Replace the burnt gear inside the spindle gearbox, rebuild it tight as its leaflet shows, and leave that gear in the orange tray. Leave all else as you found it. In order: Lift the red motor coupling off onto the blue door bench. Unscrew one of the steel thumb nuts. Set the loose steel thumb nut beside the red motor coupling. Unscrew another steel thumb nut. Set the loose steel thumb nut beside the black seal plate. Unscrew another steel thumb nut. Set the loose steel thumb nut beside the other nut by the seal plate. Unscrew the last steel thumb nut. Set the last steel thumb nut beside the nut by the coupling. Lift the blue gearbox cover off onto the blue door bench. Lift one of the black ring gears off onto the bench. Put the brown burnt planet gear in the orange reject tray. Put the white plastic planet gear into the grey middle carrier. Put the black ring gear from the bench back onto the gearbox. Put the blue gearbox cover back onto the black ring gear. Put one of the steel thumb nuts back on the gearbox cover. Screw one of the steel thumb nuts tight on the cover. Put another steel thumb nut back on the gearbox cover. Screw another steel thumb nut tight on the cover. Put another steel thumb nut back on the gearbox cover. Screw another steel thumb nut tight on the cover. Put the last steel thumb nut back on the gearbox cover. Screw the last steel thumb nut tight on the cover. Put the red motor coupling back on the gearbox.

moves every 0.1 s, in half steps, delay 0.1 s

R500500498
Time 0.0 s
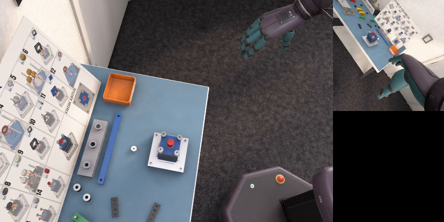C565 R573671379500600500403500476096t515488623i521606624m504606625r487607622l472604602e632597311

B505498500
B517493500
B531487500
R492502500 B539483500
B537483501
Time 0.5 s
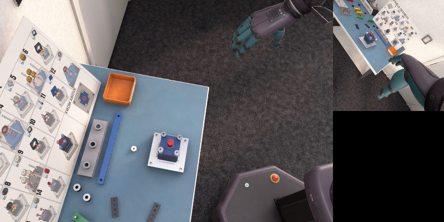C565 R564671380500600500403500477096t515488623i521606624m504606625r487607622l472604602e625597312

B526488501
B511495500
hold
hold
hold
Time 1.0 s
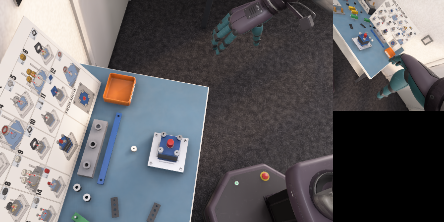C565 R555671382500600500403500476096t515488623i521606624m504606625r487607622l472604602e613597314

hold
hold
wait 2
R500500498
R500510498e500512500
R500528498e500530500
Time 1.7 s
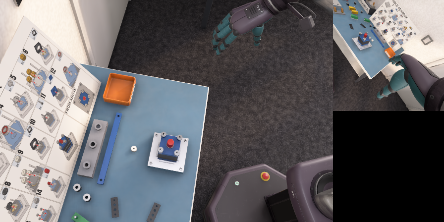C565 R554671382500600500403500476096t515488623i521606624m504606625r487607622l472604602e613597314

R500546498e500546500
R502558498e500554502
R502558500e500556502
R502548500e500552500
R500528500e500536498
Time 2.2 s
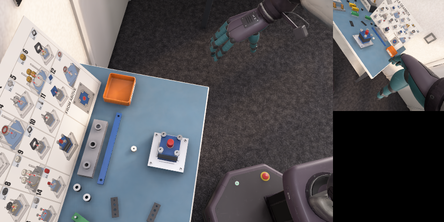C565 R554680382500600500403500476096t515488623i521606624m504606625r487607622l472604602e613605314

hold
R500502498
hold
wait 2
Ri501500500r500494501l500499500
Ri502500500m501500500r500467498l502482507
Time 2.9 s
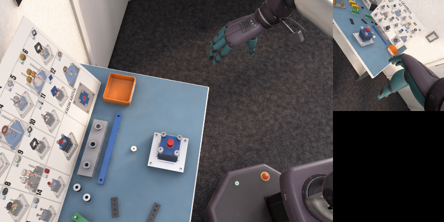C565 R554684382500600500403500476096t515488623i521606624m504606625r487607622l472604602e613609314

Rm502500500r502438474l505451500
Ri502500500m502500500r502444453l507437475
Rr503468451l505454452
Rr502492471l503482460
Rl500500479
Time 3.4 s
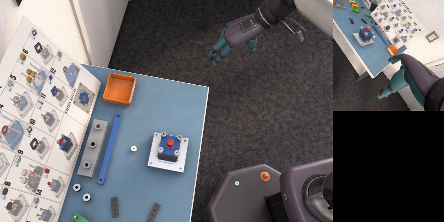C565 R554684382500600500403500476096t515488623i524605624m506606625r490541580l478539582e613610314

Rr500500498l501500496
R491500486500512500500t500510501i500486501m500489500r500501496l501501497
R469498459500538500500t500512501i500485501m500488500
R449498429500566500500t500513501i500487500m500488500l500501498
R433498407500586500500t500512500i500489500m500488500
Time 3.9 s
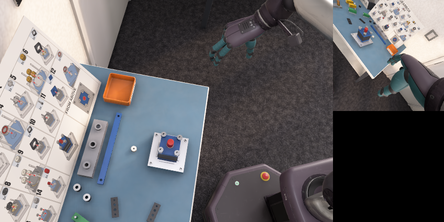C565 R553684381500600500401500483085t515496624i524594626m506598625r490540567l479539560e613609311

R430498400500592500500t500513500i500488500m500488500
R436498410502586500500t500512500i500488500m500488500
R444498422502574500500t500512500i500488500m500488500
R449498431502566502500t500511500i500488500m500488500
R452498435502564502500t500510500i500490500m500488500
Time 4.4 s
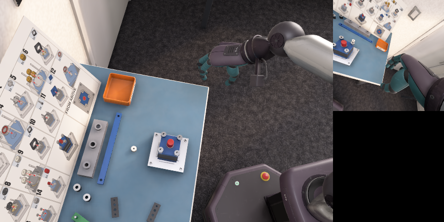C565 R540684362501600499409502541050t515513624i524577625m506580625r490540566l479539559e619605290

R452498435502562502500t500509500m500493500
R451498437502562502500t500503500i500497500m500495500
R451498437502562500500t500503500m500497500
R448498435500568500500t500503499i500497499m500498499
R443496429502574500500t502519495i499490498m500491497r500500498l500500498
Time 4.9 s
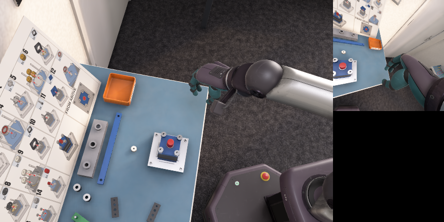C565 R530684349501600499435501576028t515524624i524566626m506568625r490540566l479539559e622605287

R438496422502580502500t500506499i499497499m500497499r500500499l501500500
R428496410502592502500t501517495i499493498m500491497r500500498l500500498
R425504404502598500500t499491503i501506502m500504502r500500501l500500501
R432532411502588500500i501506502e360532550
R449562431502570498500
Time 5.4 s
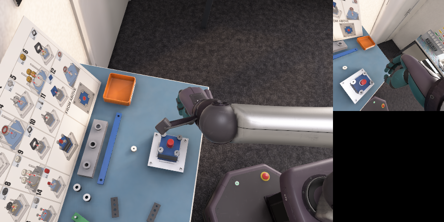C565 R516684332500600499487501599006t516539621i523559624m506560623r490540565l479539558e607606295

R472580458500542500500
R488578479500522500500t500499500
R499552494
hold
R502508500
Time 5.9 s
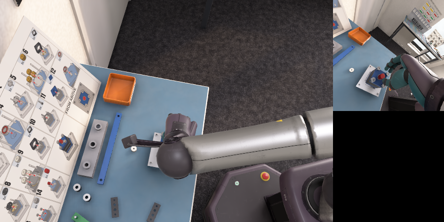C565 R509697323500600500519500598024t515528625i524566626m506566625r490540566l479539559e589612300

hold
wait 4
R504498501
hold
hold
hold
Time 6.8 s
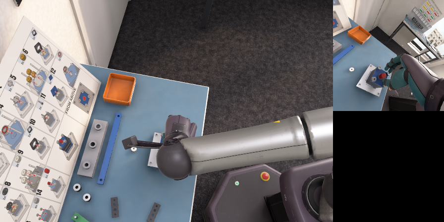C565 R510698323500600500519500598023t515528624i524566626m506566625r490540566l479539559e589612300

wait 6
R502506502
R502516502
R502528502
R502534500
R504530501
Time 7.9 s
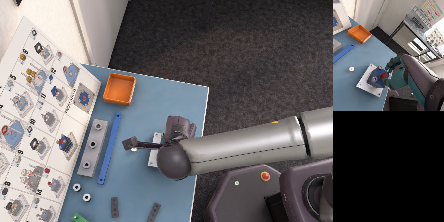C565 R510701323500600500519500598023t515528624i524566626m506566625r490540566l479539559e588612301

R504522501
R502512500
hold
R502502500
Rt500506500i500493500m500495500
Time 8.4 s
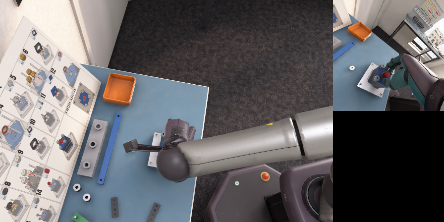C565 R510705323500600500519500598023t515528624i524566626m506566625r490540566l479539559e586613301

hold
Ri500493499m500495500
Ri500492499m500495500
Rt500500499i500498500m500495500
Ri499499500m500494500
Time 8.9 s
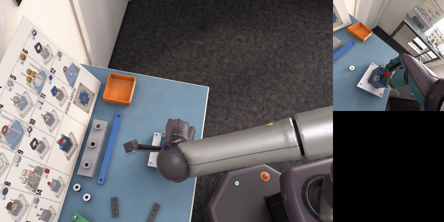C565 R510705323500600500519500598013t515531625i525559626m506560626r490540566l479539559e586613301

Rt501507498i499497499m500499499
Rt501515496i498493497m500497497r500500497l500500498
Rt501517496i499491497m500496497l501500497
Rm500494497
Rt502514496r500500497l501501497
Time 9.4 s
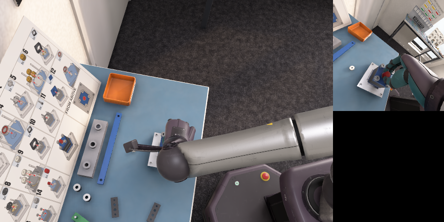C565 R510705323500600500519500598011t514533624i525558626m506559625r490540564l479539557e586613301

Rr500500497
Rl500500498
Ri497492497r500500497l500500498
hold
R502496500
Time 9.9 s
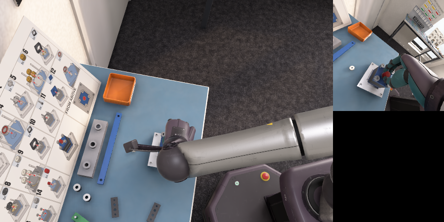C565 R510705323500600500519500598011t514533624i524558626m506559625r491540560l479540554e586613301

R502494500t503513496r500501498l500501498
R502490500
R502490500
R502490500r499501499l500501499
R502490500
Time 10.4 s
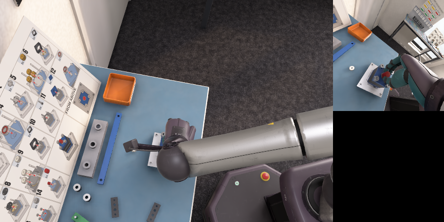C565 R510704323500600500519500598011t515533624i524558626m506559625r491541557l479541552e586613301

R502490500t502515495i498490497m499493497r499501499
R502488500t502517494i498490496m499492496r500501499
R502486500t503519494i498489496m499491496
R502486500r500501499
R502486500
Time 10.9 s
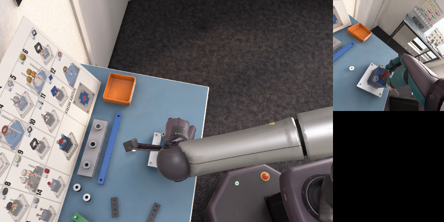C565 R510703323500600500519500598010t515533624i524558626m505559625r490542556l478542551e587613301

R502486500
R502486500
R502486500
hold
R502498500
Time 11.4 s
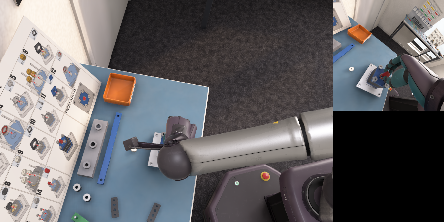C565 R510701323500600500519500598010t515534625i524558626m505558625r490543556l478542551e588612300

Rt501518493
hold
R502498500
hold
R501498504
R495492527
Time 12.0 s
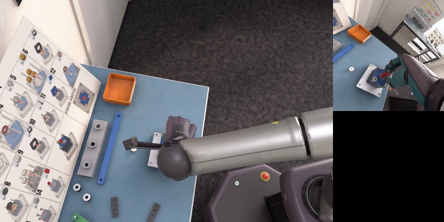C565 R510701323500600500519500598009t515534624i524558626m505559625r490543556l478542551e588612300

R486484558t501512496i498492497m501494497e496506522
R479484594e489512533
R472490619e482518541
R470496633e475524546
R468500639
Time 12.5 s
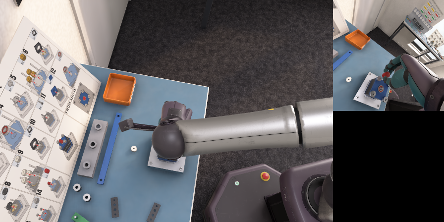C565 R507699335500600500519500598010t515533624i524557625m506559625r490543556l478542551e586614305

R469508637t501514496
R472522629t501516495i498491497m500493497
R479558594t501518494m500492496
R489594557t502519494i498490497e460538537
R496614522e462536529
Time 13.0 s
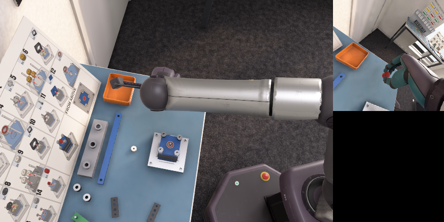C565 R500702362500600499519500598010t514533624i525557626m506559625r490543556l478542551e579621314

R501616506i497490496m499491496e465534524
R502598500
R502578498t501513496i497493497m499493497
R502552498t502513496
R502532498
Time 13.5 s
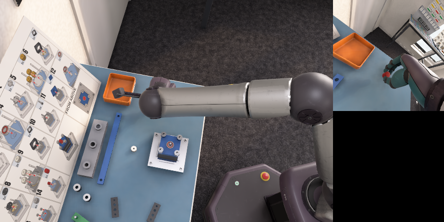C565 R499724365500600500519500598010t514533624i524557626m506559625r490543556l478542551e571628319

R502516498
Rt501510497i499494498m500495498
Rt500503499i500498499m500499499
Rt500499500i500501500m500501500
Rt500497500i500504500m500504500
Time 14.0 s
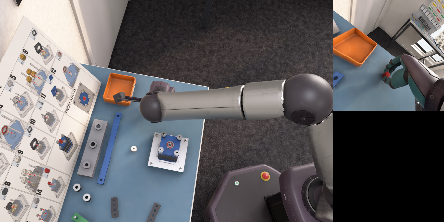C565 R499728365500600500519500598011t514533624i524558626m505559625r490543556l478542551e570629319

Rt500495500i500506500m500505500
Rt500494500i500509500m500507500r500500503l500498504
Rt501497500i500506500r500499504l500499503
Rm501502501r500498507l501498506
Ri499500500r500499504
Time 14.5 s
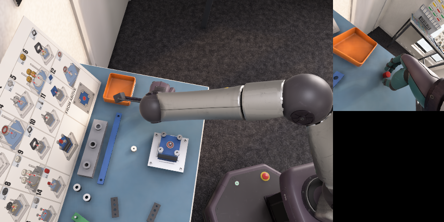C565 R499728365500600500519500598025t514526624i524567626m505566625r490542558l478540553e570629320

Rr500501504l500500503
Ri500499500r500500502l500500502
Rr500500502l500500502
hold
Rr500499501
Rr500499501
hold
R502494498r500500501
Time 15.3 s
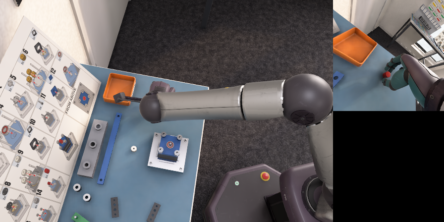C565 R499728365500600500519500598024t515527624i524566626m506566626r490540565l478539559e570629320

R502474498
R502448498t500504500i500496500m500496500
R502420500t500505499i499497499m500497499
R502402498t500504500i500497500e533472490
R504388489500512500500t500505499i500497499m500497499r500500499e529474485
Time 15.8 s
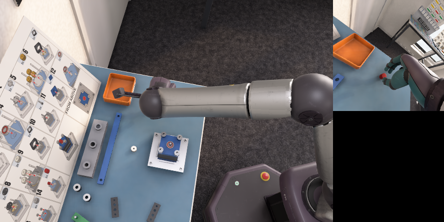C565 R499720365500600500519500598018t515530624i523563625m506563625r490541566l478539559e572627318

R507384477500528500500t500500501i500499500m500499500r500499500
R510410449500558500500t500505498i499498499m500497499r500500499
R513448423498586500500t500498501i500501501m500501501r500500501
R515478403498606500500
R519494396500616498500e436544481
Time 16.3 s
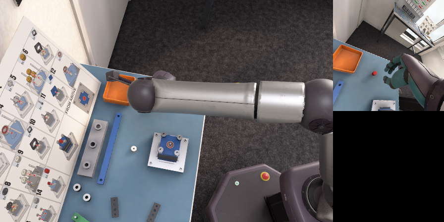C565 R501702356499600500551501586014t515533624i523562625m506562625r490540566l478539559e573624314

R519498394500620498500t500499500e441546488
R521500396500620498500e448540486
R519500404498610498500e455530469
R517500416498596498500e465520458
R512498441498566498500e476512467
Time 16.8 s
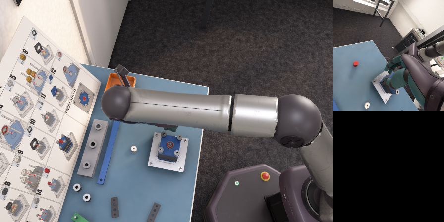C565 R504702336499600500597501522017t515531624i524563626m506563626r490540566l478539559e563631309

hold
hold
hold
R502500498
hold
hold
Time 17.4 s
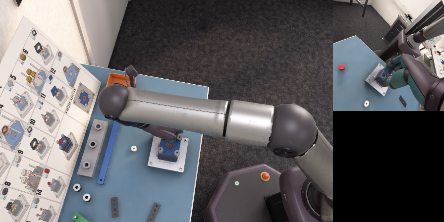C565 R505701330500600500600500501017t515531624i524563626m506563626r490540566l478539559e560632305

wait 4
R502512500e494504491
R502524500e489508484
R502530498500502500500
R502524498
R502514498
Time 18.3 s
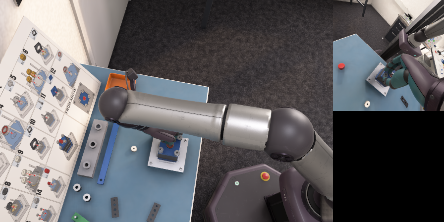C565 R505705330500600500600500500017t515531624i524563626m506563626r490540566l478539559e559633303

hold
R502502500
R502500500
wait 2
Rt500505500i500494500m500494500
hold
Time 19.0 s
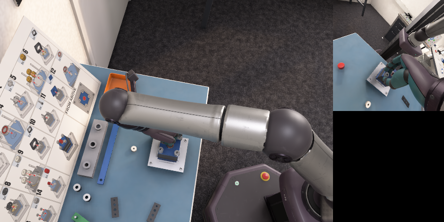C565 R505707330500600500600500500016t515531624i524562626m506562626r490540566l478539559e558634303

Rt500505500i500493499m500494499
Rt500501499m500498499
Rt500505498m500497498r500500499
Rt501510497i499496499m500495498r500500497l500500497
R502500498500474500500l501500497
R502500498500426500500r500500497
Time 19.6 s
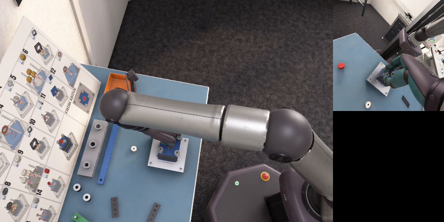C565 R505707330500600500600500500008t515534624i524557626m507558626r490540565l478539558e558634303

R502500498500382502500m499495498r500500497l501501498
R502498498500358500500t500508498i499496498r500500497l501501498
R502498498502348500500r500500497l500500498e587424470
R502498498502344500500r500500497l500500498
R502498498502344500500
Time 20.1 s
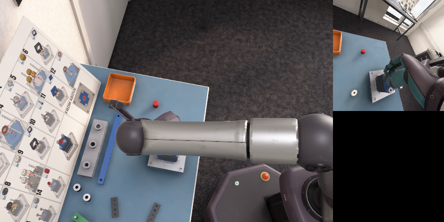C565 R505707330500600499566501575007t516535624i524557625m506557625r490540560l479540554e568624296

R504498499502344500500m500497499r500501497l500501498
R504498499502344500500
R504498499500344500500
R504498499502356500500t498508497r499501499l500501499
R504498501502378502500
